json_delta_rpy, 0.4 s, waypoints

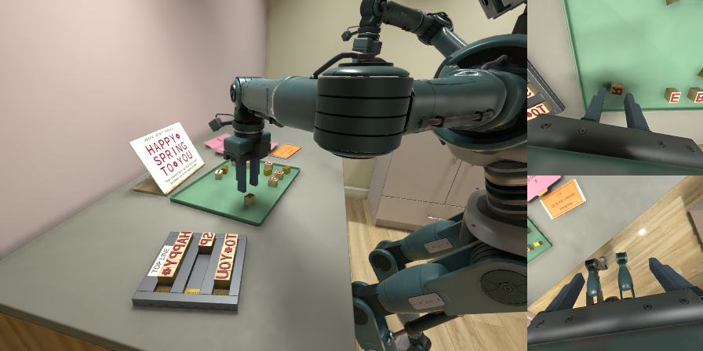R 394 -136 277, 0 0 -100, 0 -100 0, 110. L 423 397 61, 0 0 -100, 4 -100 0, 33. Base. Camera 60 784 338, 57 -70 -43, -77 -64 3

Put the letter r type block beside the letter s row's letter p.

{"right": {"position": {"x": -0.2, "y": 0.0, "z": 0.0}}, "left": {"position": {"x": 2.3, "y": -8.1, "z": -6.2}, "rotation": {"roll": 0.0, "pitch": -0.3, "yaw": 2.8}}, "base": {"forward": -0.2, "left": -0.1, "turn_left": 0.0}}
